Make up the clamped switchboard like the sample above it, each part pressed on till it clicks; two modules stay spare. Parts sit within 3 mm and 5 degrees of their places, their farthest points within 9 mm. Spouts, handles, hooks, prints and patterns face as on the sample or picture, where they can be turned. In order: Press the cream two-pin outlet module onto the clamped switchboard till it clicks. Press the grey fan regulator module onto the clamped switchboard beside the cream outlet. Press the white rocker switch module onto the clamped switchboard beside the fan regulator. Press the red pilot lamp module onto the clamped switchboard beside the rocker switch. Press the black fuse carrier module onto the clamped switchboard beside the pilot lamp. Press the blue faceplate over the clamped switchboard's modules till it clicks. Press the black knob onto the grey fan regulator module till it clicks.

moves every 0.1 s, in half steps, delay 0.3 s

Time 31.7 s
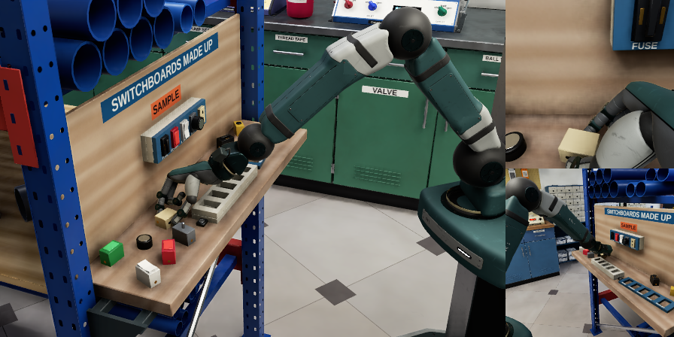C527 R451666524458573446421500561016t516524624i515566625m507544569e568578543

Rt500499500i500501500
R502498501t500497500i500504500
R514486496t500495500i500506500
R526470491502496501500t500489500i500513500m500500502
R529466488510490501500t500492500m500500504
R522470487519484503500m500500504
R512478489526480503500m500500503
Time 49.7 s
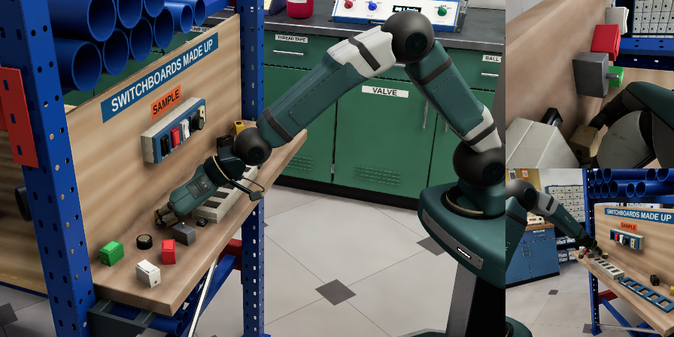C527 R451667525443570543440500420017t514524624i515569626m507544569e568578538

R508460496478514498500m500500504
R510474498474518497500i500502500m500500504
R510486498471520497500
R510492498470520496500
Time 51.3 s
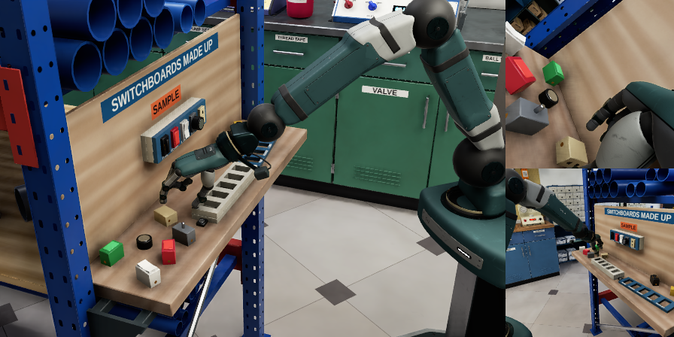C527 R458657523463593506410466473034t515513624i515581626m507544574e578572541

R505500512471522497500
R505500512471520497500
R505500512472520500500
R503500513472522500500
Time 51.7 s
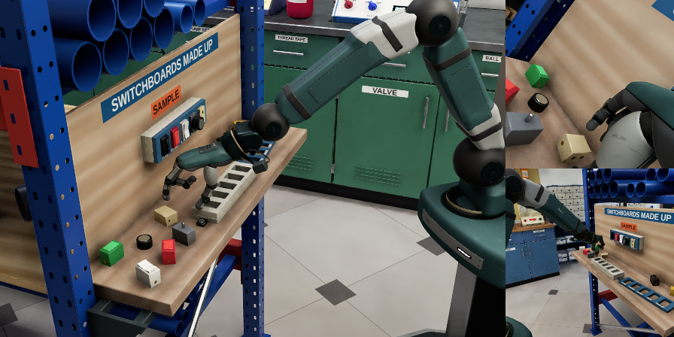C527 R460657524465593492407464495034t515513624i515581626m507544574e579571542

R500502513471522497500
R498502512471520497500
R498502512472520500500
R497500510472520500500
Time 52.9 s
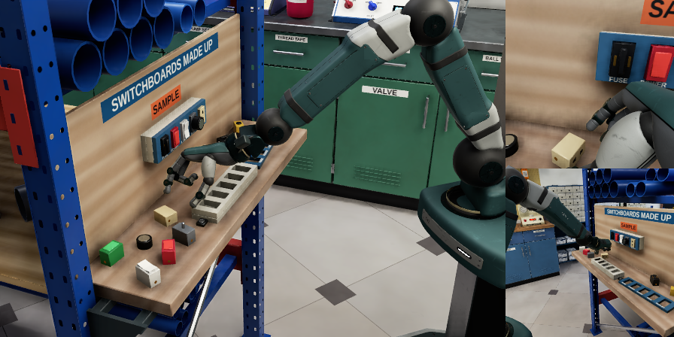C527 R458657529454575452418486556034t515513624i515581626m507544574e578572544

R490510512482514500500
R494508510490508499500
hold
hold
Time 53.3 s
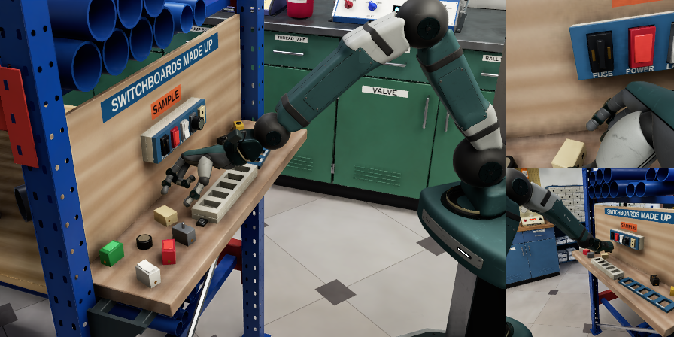C527 R455658531448565445426498567034t515513624i515581626m507544574e576573545

hold
R491512489501496498500t500503500i500497500
R481526479505494497500t500505500i500496500m500500498
R480538478505494497500t500503500i500498500m499500500
R484536484501496498500t500499500i500501500
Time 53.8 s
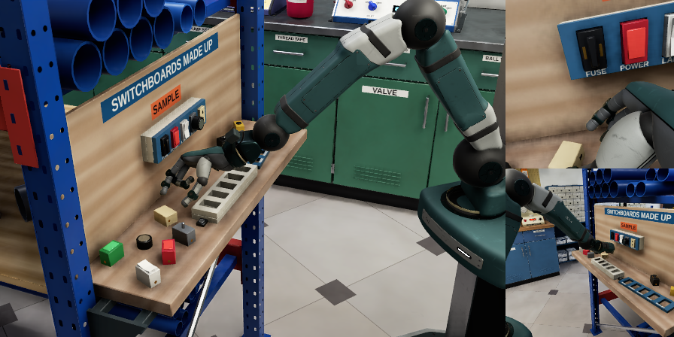C527 R455659531447563444428500569034t515513624i515581626m507544574e575573545

R492522491i500501500m500500501
R498508496
hold
hold
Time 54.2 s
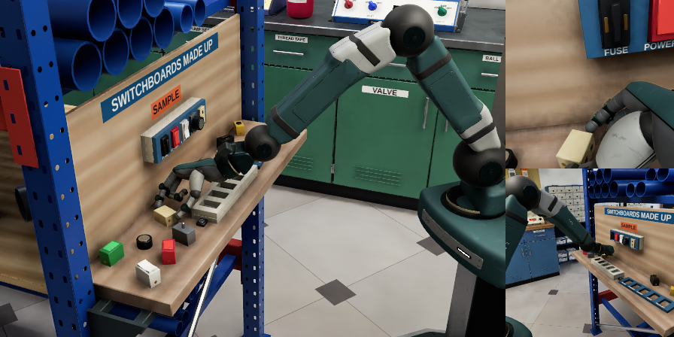C527 R451665528450566444425500566029t515516624i515578626m506544574e568577544

Rt500505500i500494500
hold
Rt500505500i500494500
Rt500504500i500494500
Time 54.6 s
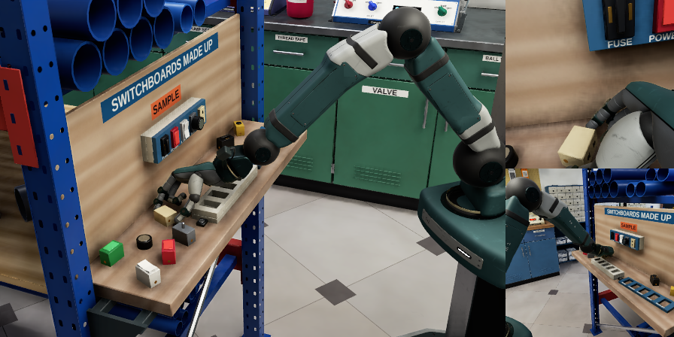C527 R451666527450566444425500566031t515515624i515578626m506544574e568578543

Rt500504500i500494500
Ri501494499
Rt501512498i502487497m500500498
Rt502520495i503480494m500500497
R501498498t502521495m500500497
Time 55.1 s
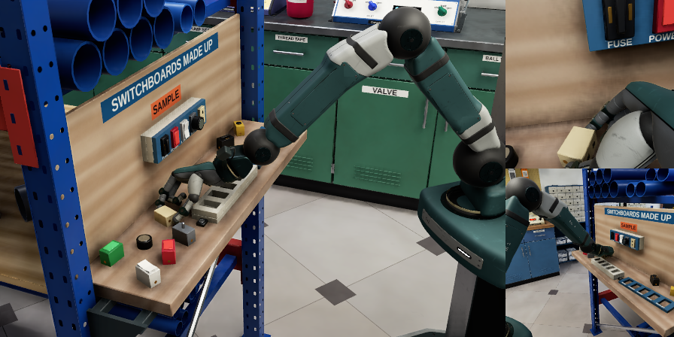C527 R451666527450566444425500566023t515519624i515572626m506544574e568578543

R512484495500498500500t502523495i503479494m500500497
R526470491i502479494m500500497
R534464487506494500500m500500497
R530464486513488500500m500500497
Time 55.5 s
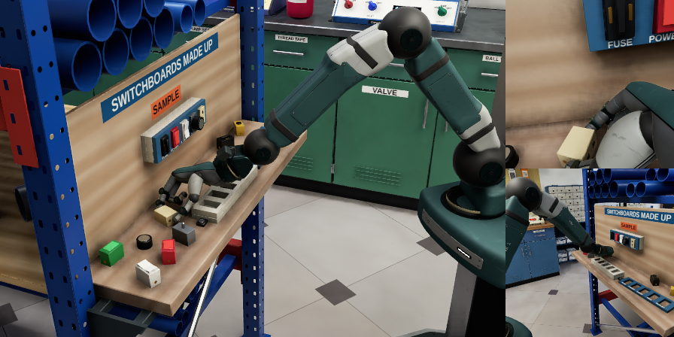C527 R451666527450566443425500566021t515520624i516570625m506544571e568578543

R515476489523484501500
R502486491528482500500m500500497
R495494493530480499500
R494496495531480500500
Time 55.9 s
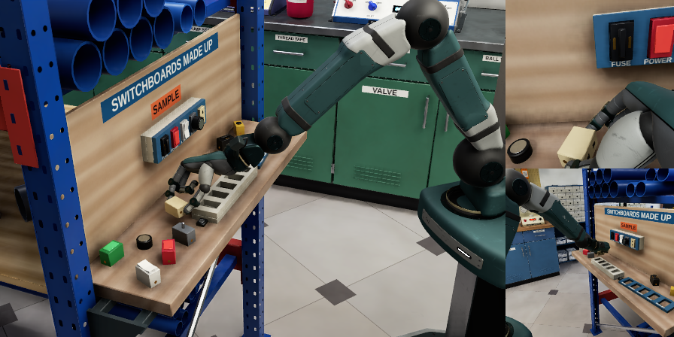C527 R458659524453569445421495561021t515521624i515570625m507544567e575573543

R495498496531480500500m500501498
R494498495530480502500
R494498495528480500500
R493498496528480500500
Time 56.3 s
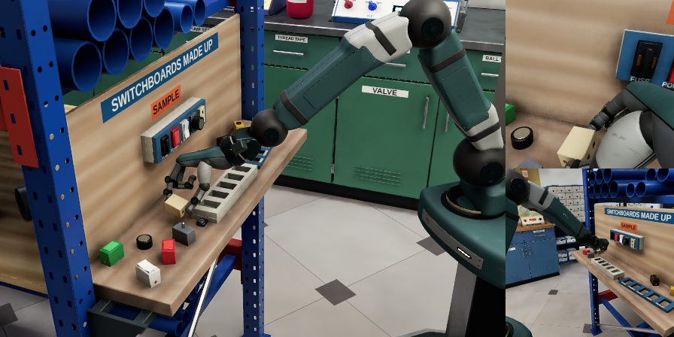C527 R457658524461581456413483547021t515521624i515570625m507544565e576572543

R494498498530478502500
R495498496530478502500
R494498495528478500500
R494500495528478500500
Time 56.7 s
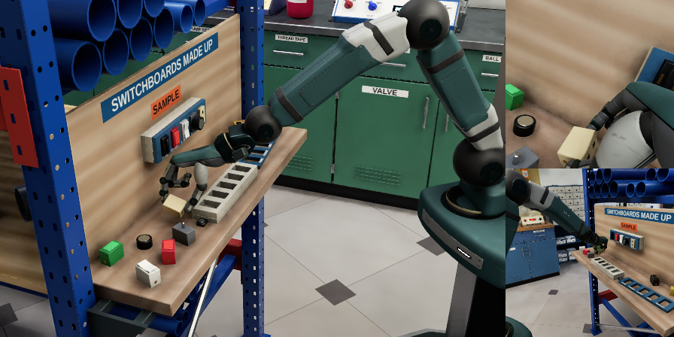C527 R456658524466589469407475528022t515521624i515570625m507545563e575573543

R493498496530478502500
R495498496528478500500
R495498496527478502500
R495500496527478502500
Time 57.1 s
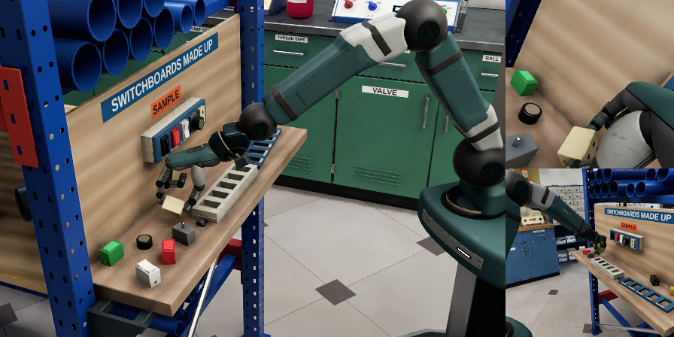C527 R455658523469594484405470506022t515521624i515570625m507545563e574574542

R495500496527478502500
R494500495527478502500
R494500495530478502500
R495500496530476502500
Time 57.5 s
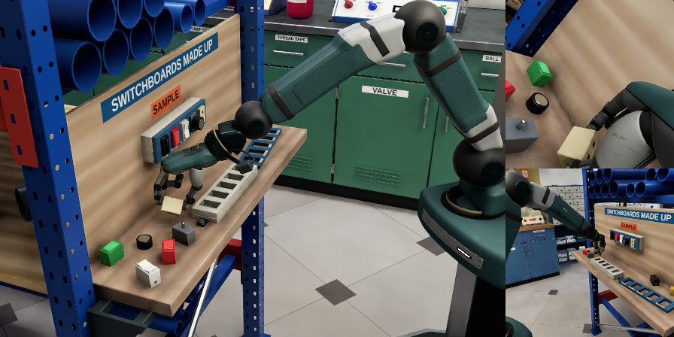C527 R454658523470595499406470485022t515521624i515570625m507545563e573574541

R495500496527478502500
R497500495527478502500
R498502496527478502500t501522495
R497502497527476502500
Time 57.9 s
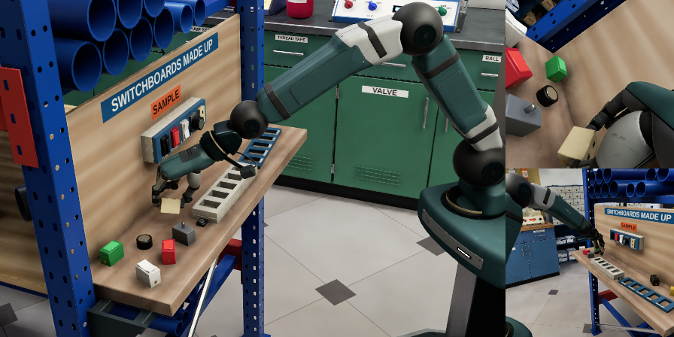C527 R452658523467593514411474463022t515521624i515570625m507545563e572575540

R495500496529476503500
R495502496527476502500
R497504497527478502500
R497504497527478502500
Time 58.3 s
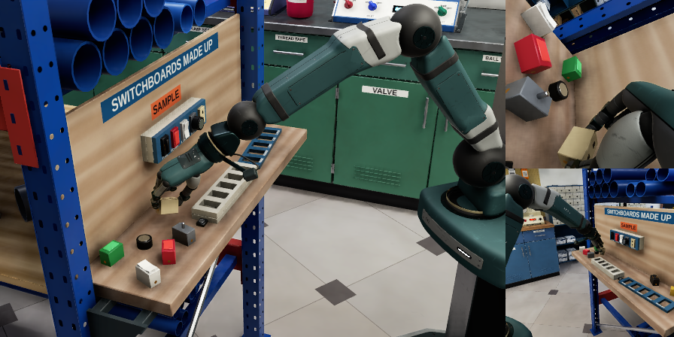C527 R451658523462588527419483444022t515521624i515570625m507545563e571576540

R497504497527476502500
R497508497526478503500
R497520497519484503500
R498530499512490502500
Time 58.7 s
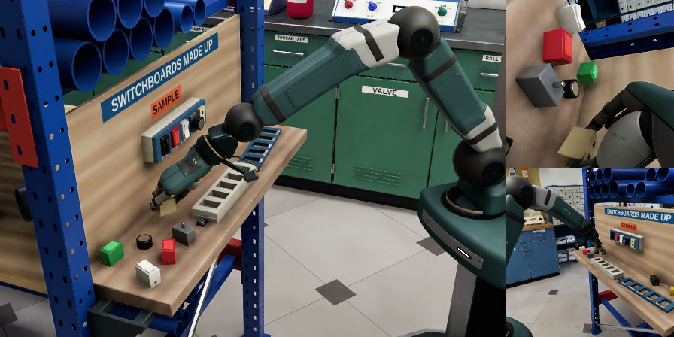C527 R450658522455581538430495428022t515521624i515570625m507545563e570576539

R500528500
R500518500
R500510500
R500508500
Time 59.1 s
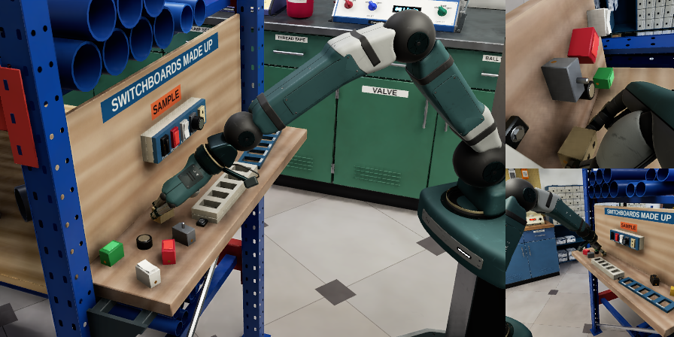C527 R450663522450575543439504421022t515521624i515570625m507545563e568578538

hold
hold
hold
Rt501511498i502489498
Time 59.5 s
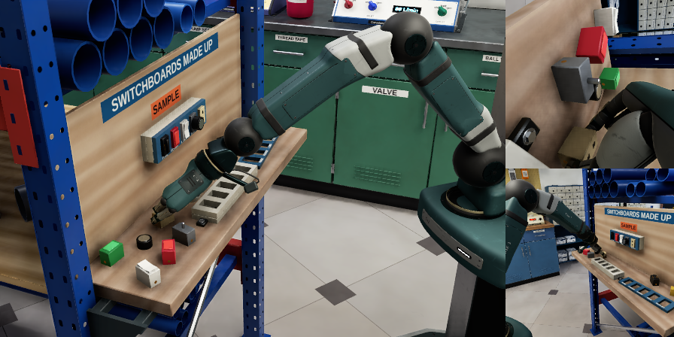C527 R450665522450575542439503421022t515521624i515570625m507545563e567579538

Rt501500500i500499500
Rt500498500i500502500
Rt500496500i500504500
Rt500493500i500509500m500499503
Rt500493500m500499506
Rt500497500i500505500m500500506
Rt500501500i500501500m500500506
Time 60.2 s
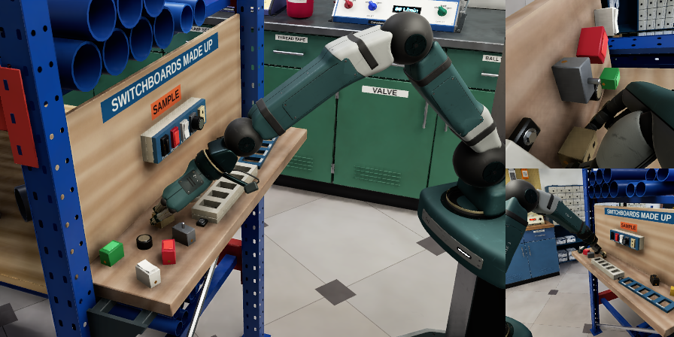C527 R450665522450575542439503421027t515517624i515574626m507545563e567579538

Rm500500505
hold
Rm500500502
hold
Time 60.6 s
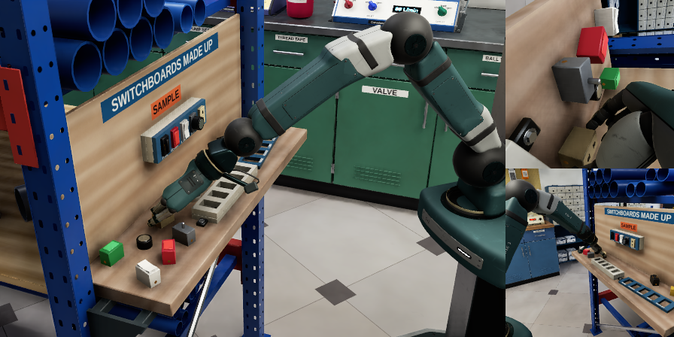C527 R450665522450575542439503421033t515513625i515580626m507544571e567579538

Rm500500501
R499500502497502500500t500505500i500494500
R497498503493508499500
R497496503491508498500t500505500i500494500
Rt500504500i500493500
Rt500504500i500493500
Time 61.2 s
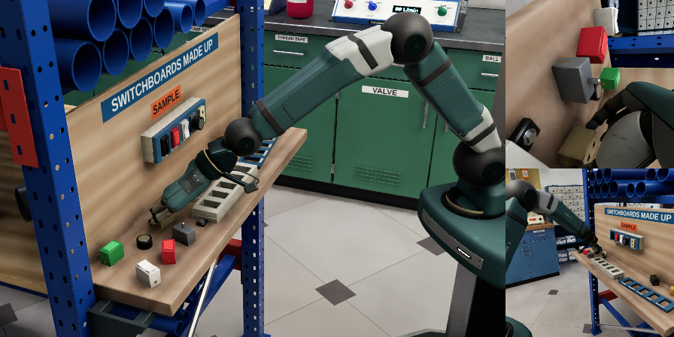C527 R450665522450575542438503421031t515515625i515579626m507544574e567579538

Rt500500499i500497500
Rt500504499i501495499m500500499
Rm500500497
R500502500497504497500t501507500i501494499
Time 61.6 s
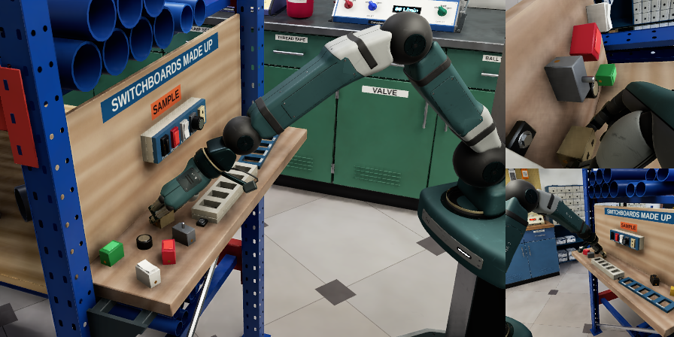C527 R449665523452578541435500424023t515519625i515572626m507544574e567579538

R498502499491508492500m500500497
R497500500486514486500t500506499m500500497
R496500499483520480500t501506499
R497500497480522480500
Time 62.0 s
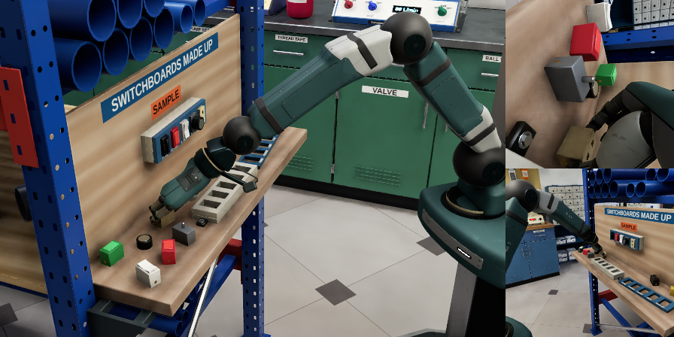C527 R449665523453578541435500424023t515519624i515571626m507544572e567579538

R497500497479524482500
R497500497480526483500
R497500497479526485500
R497502497480526486500
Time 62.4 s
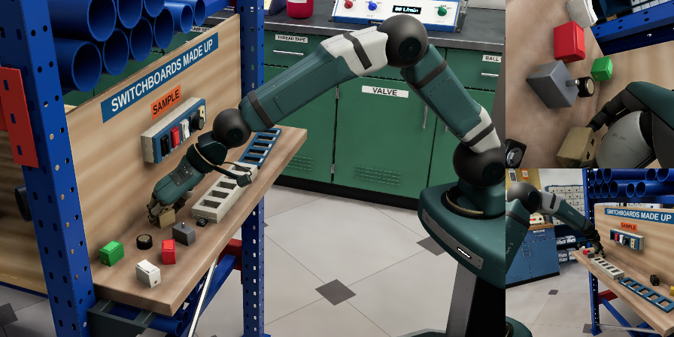C527 R449665522468588536425500434023t514519624i515571626m507544569e565580538

R498502499479528488500
R498502499478528489500
R500502497479528490500
R500502497479528490500
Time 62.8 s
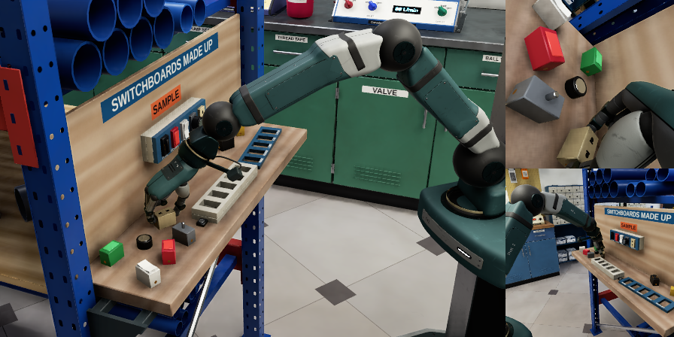C527 R449665521484595526414500449023t514519624i515571626m507544569e562582538

R500502497480530493500
R501504498478530495500
R501504498478530495500
R501504498478530498500
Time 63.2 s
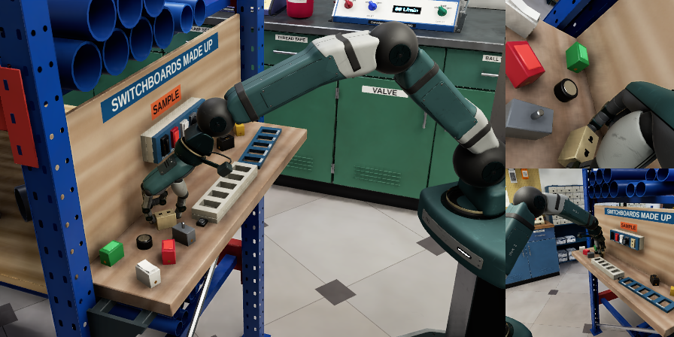C527 R450665520496599513405500468023t514519624i515571626m507544569e561583538

R501504498478530498500
R503502500480528499500t503506500i500495499
R503504500482524500500
R503504500487516500500
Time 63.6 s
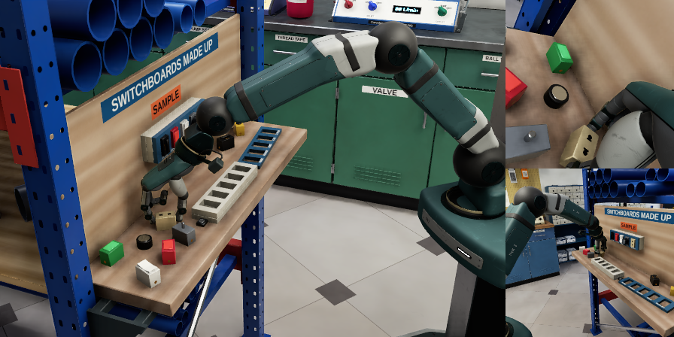C527 R450665520500600497401500490023t514519624i515571626m507544569e561583539

hold
hold
R501502498t500504499i500496499
Rt500501500i500499500
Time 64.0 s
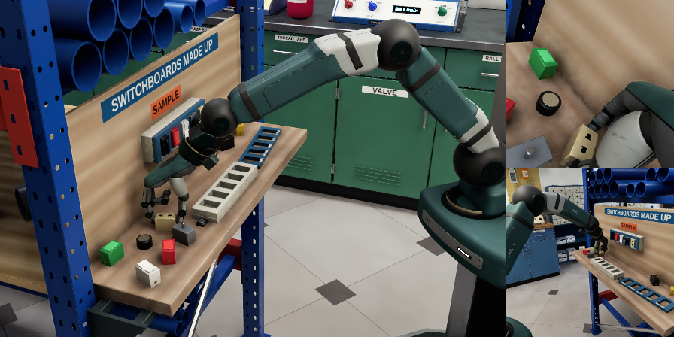C527 R450665519499599485400500507023t516520625i515571626m507544569e562582539

R500500500t500499500i500501500
R500498500t500497500i500503500
R500490497504494501500t500495500i500505500
R501484496510488501500t500494500i501507500m500500503
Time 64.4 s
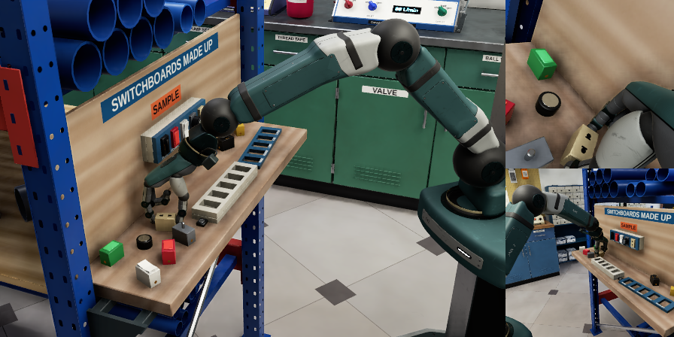C527 R451665519499599484400500508023t516520625i514572626m507544569e562582539

R501486498507490501500t500498500i501504500m500500504
Rm500500504
hold
Rm500500502
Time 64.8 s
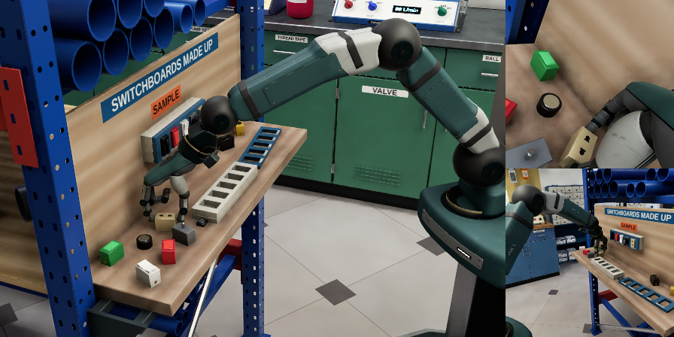C527 R451663519500599488400500503030t516515625i515577626m507544569e562582539

Rt500506500i500494500
hold
Ri500494500
Rt499505500i500494500
Rt499502499i500498499
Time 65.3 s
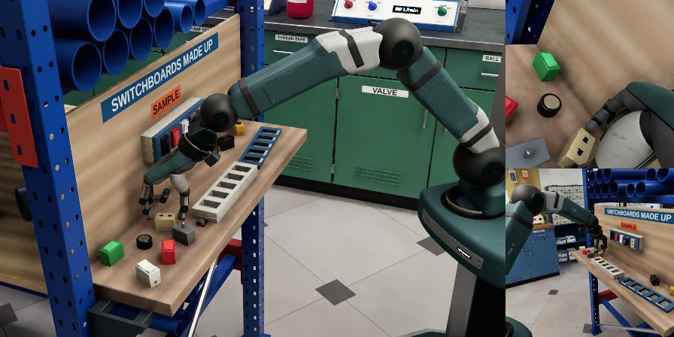C527 R451662519500599489400500501029t516516625i515578626m507544574e563582539

Rt500509498i501491498m500500499
Rt501517496i502484496m500500497
Rt502522494i502479494
R500496500t502521495m500500497
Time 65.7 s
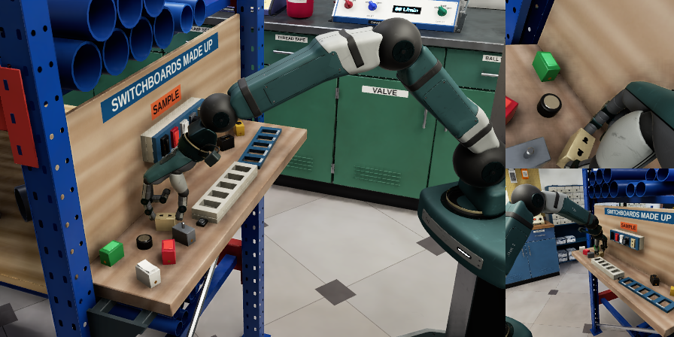C527 R451662519500599489400500501023t515520625i515572626m507544574e563582539

R500480500t502521495i503479494m500500497
R506464500m500500497
R531464503m500500497
R558472512
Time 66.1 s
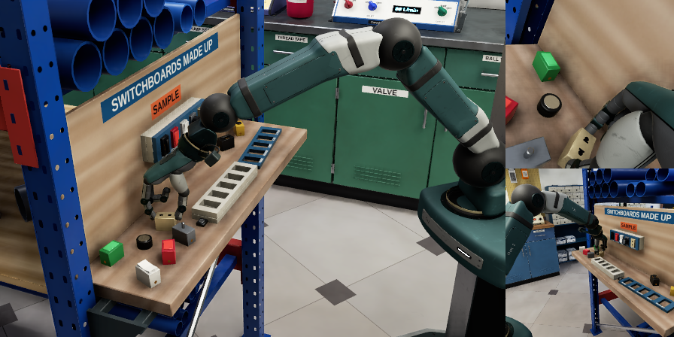C527 R451662519500599489400500501020t515522624i514571625m507544571e563582539

R565482541500506500500m500500497
R557494572500512500500
R553500586500516497500m500500497
R550500589500516497500
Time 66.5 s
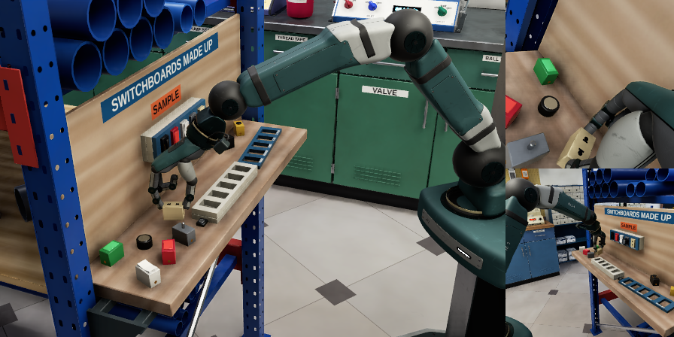C527 R457655520499599489400500502021t515522624i516571625m507544568e570577540

R549500591501516498500
R549500594501518498500m500501498
R549500594500518500500
R549500594500518500500
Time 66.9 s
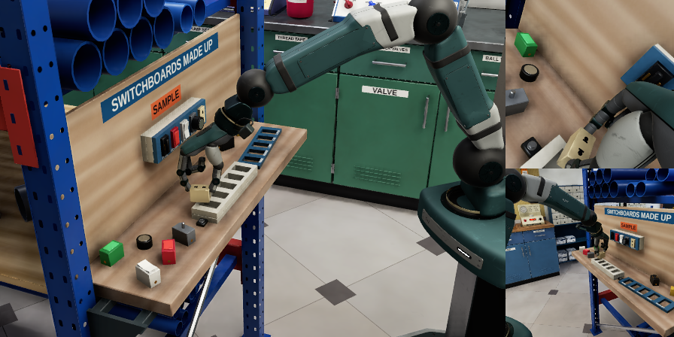C527 R469655536499599488401500512021t515522624i516571625m507544564e581570545

R548500592501518498500
R546500588501518498500
R537500571500516500500
R527500552500512500500
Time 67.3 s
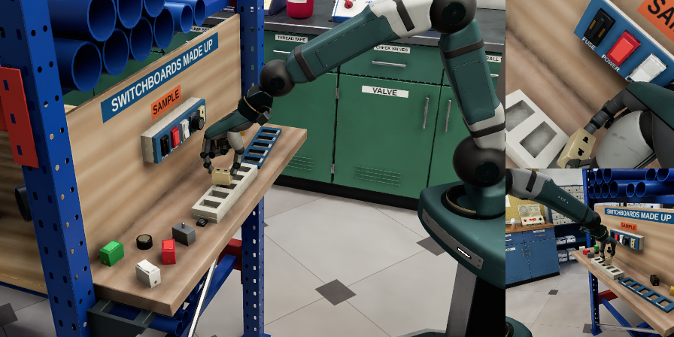C527 R479655555497599489403500525021t515522624i516571625m507545563e590567549

R514498530
hold
R500500503501500498500
hold
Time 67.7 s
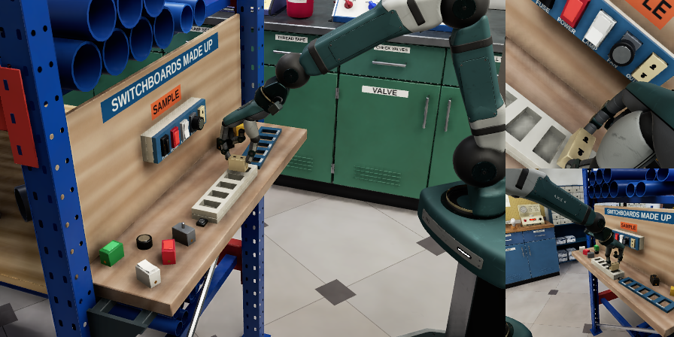C527 R487655569495599489407500536021t515522624i516571625m507545562e596565551

hold
R503504503
R503508503502500501500
R503508503
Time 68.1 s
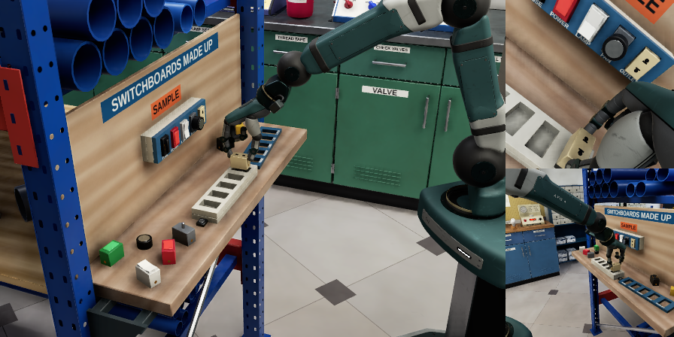C527 R488654571496599489407500537021t515522624i516571625m507545562e596565551

R502508501
R500512500t503521495
R499516502
R500520500
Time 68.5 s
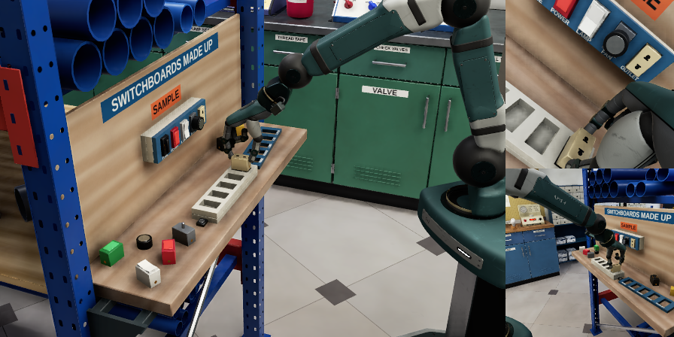C527 R488656571495599490407499537021t515522624i516571625m507545562e596565551

R500526500
hold
hold
hold
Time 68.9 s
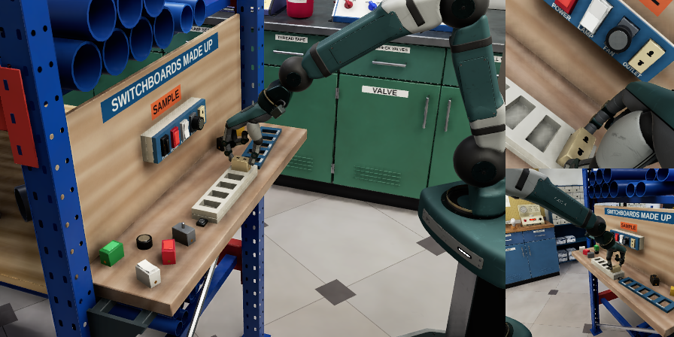C527 R488658571495599490407499537021t517521624i516571625m507545562e595565552

R500512500498500496500t502532490i503472491
R498510499t503535488i504469489
R498522499498500496500t503536488
R499536502
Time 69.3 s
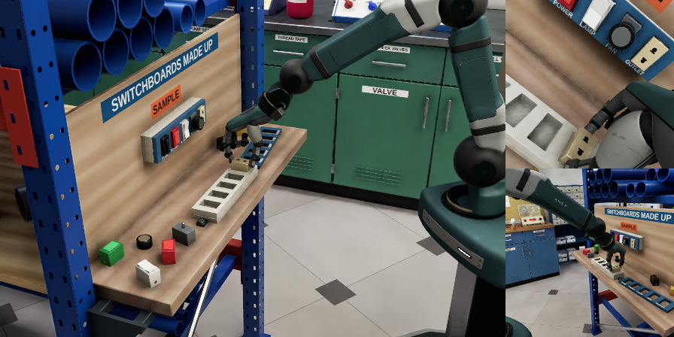C527 R488659571495599490407499537021t517521624i516570625m507545562e595565552

R500536500t503535488i505468488
hold
R502528501
hold
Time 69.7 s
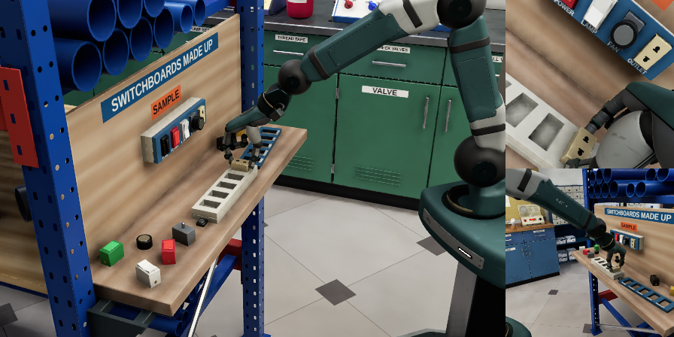C527 R488660571496599490407500537021t516522624i516570625m507545562e593566552

R502526501t502527492i504475492
R502524501t500509498i501491498
R502520501t500499500i500501500
R502516501t500497500i500503500
R502510501t500496500i500505500
R502502501t500494500i500509501m500499505
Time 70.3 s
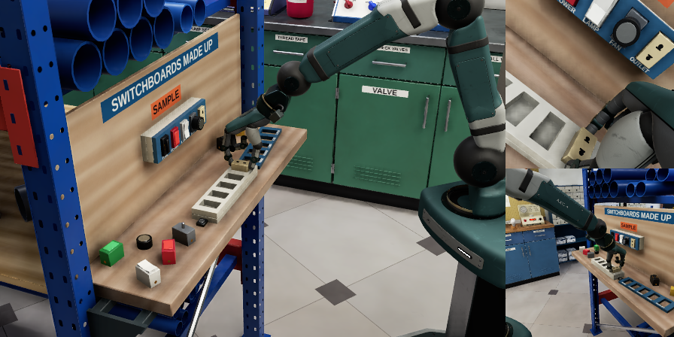C527 R488660571496599490407500537022t516521624i514570624m507545562e593566552

R502496501i500510501m500499506
R506474500499502502500t500498501i501505501m499501507
R515458494i501500500m499500506
R534468487m500500505
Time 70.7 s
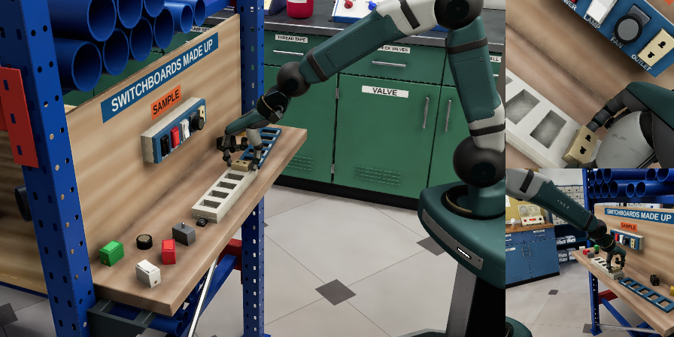C527 R488661571497599489407501537030t516515624i514578625m507544565e593566552

R547490482500498500500m500499504
R533502486
R512506495
R501516498
